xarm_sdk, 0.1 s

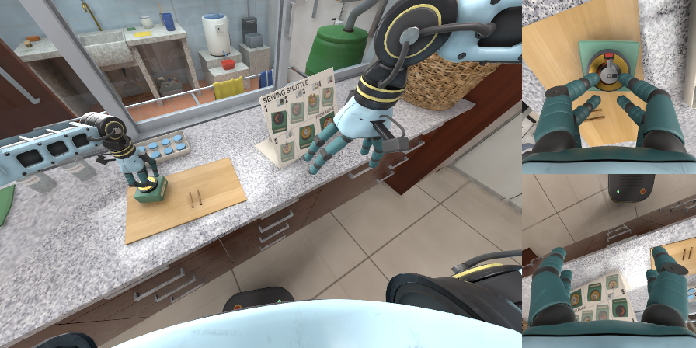R 351 -215 316, 0 0 -100, 0 100 0, 112, tips 19 -66 131, 19 66 131, -19 66 131, -19 -66 131. L 539 328 93, 0 0 -100, 100 -2 0, 24, tips 18 20 131, 19 -20 131, -19 -20 131, -19 20 131. Base. Camera 128 -10 590, 60 -9 -79, -14 -99 0
right.set_servo_cartesian([351.1, -215.0, 315.9, 180.0, 0.0, 179.8])
right.set_gripper_position(850)
right.move_thumb(18.6, -65.9, 131.2)
right.move_index(18.6, 65.7, 131.2)
right.move_middle(-18.6, 65.7, 131.2)
right.move_ring(-18.6, -65.7, 131.2)
left.set_servo_cartesian([539.2, 328.0, 93.1, -179.9, 0.0, 89.0])
left.set_gripper_position(186)
left.move_thumb(18.5, 20.1, 131.3)
left.move_index(18.6, -20.5, 131.2)
left.move_middle(-18.6, -20.1, 131.2)
left.move_ring(-18.6, 19.9, 131.1)
base.move(0.0, 0.0, 0.0)

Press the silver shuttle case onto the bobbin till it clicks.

right.set_servo_cartesian([351.1, -214.9, 315.8, 180.0, 0.0, 179.8])
left.set_servo_cartesian([538.4, 328.6, 96.3, -179.9, 0.0, 89.0])
left.set_gripper_position(191)
left.move_thumb(18.5, 20.1, 131.0)
left.move_index(18.6, -20.1, 131.3)
left.move_middle(-18.6, -20.5, 131.3)
left.move_ring(-18.6, 19.6, 130.8)
base.move(0.0, -0.1, 0.0)
